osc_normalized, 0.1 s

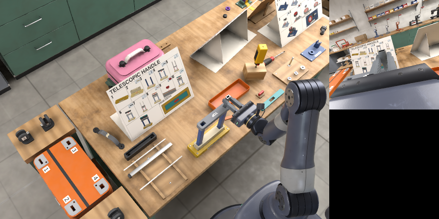R 513 -143 1099, 100 2 -1, 2 -100 0, 18. Base. Camera 94 544 2189, 42 -35 -84, -64 -77 0

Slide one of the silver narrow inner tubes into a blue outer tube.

[-0.001, -0.004, -0.045, 0.000, 0.000, 0.000, 1.00, 0.000, 0.000, 0.000]
